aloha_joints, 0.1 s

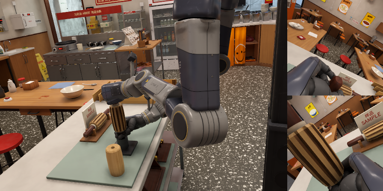R joints 16 14 -44 35 143 -37 -67, 483 22 82, 9 94 -34, 100 -9 0, 0, tips 17 37 122, 20 51 123, 6 46 62, -10 44 55, -22 42 51. L joints 86 13 -128 96 -46 -33 136, 495 -7 273, 53 -74 -42, -81 -58 0, 7, tips 15 -30 125, 15 -62 125, 6 -43 74, -10 -40 66, -22 -39 60. Torso joints 807. Base. Camera -44 722 581, 45 -82 -36, -89 -44 -12
[1.496, 0.230, -2.240, 1.680, -0.795, -0.576, 2.367, 0.08, 0.015, -0.030, 0.125, 0.015, -0.062, 0.125, 0.006, -0.043, 0.074, -0.010, -0.040, 0.066, -0.022, -0.039, 0.060, 0.287, 0.242, -0.765, 0.620, 2.497, -0.643, -1.171, 0.00, 0.017, 0.037, 0.122, 0.020, 0.051, 0.123, 0.006, 0.046, 0.062, -0.010, 0.044, 0.055, -0.022, 0.042, 0.051, 0.807, 0.000, 0.000, 0.000]

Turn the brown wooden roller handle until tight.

[1.494, 0.220, -2.230, 1.670, -0.796, -0.568, 2.360, 0.07, 0.015, -0.029, 0.124, 0.016, -0.057, 0.125, 0.006, -0.043, 0.075, -0.010, -0.040, 0.067, -0.021, -0.040, 0.060, 0.288, 0.242, -0.765, 0.619, 2.496, -0.647, -1.174, 0.00, 0.017, 0.060, 0.111, 0.020, 0.035, 0.116, 0.006, 0.045, 0.063, -0.010, 0.044, 0.055, -0.021, 0.041, 0.051, 0.807, 0.000, 0.000, 0.000]
